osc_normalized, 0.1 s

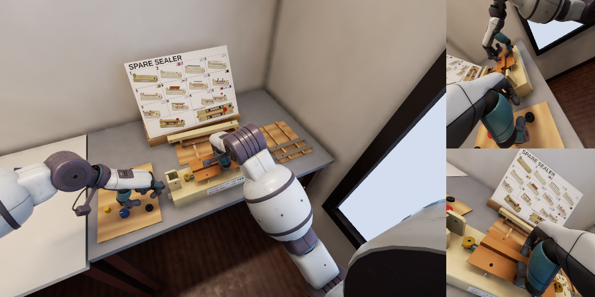R 577 -207 910, 6 0 -100, 100 -7 6, 5, tips 25 39 133, 27 75 135, 9 56 79. L 553 68 876, -1 0 -100, -13 99 0, 16, tips 24 -33 133, 26 -84 135, 9 -54 93. Base. Head -24 48. Camera 155 -32 1496, 61 -27 -75, -41 -91 0

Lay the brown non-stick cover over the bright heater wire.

[-0.012, -0.003, -0.013, 0.000, 0.000, 0.000, 1.00, 0.000, 0.000, 0.000, 0.000, 0.000, 0.000, 0.000, 0.000, 0.000, 0.000, 0.000, 0.000, 0.000, 0.000, 0.000, 0.73, 0.000, 0.000, 0.000, 0.000, 0.000, 0.000, 0.000, 0.000, 0.000, 0.000, 0.000, 0.000, 0.000, 0.000]
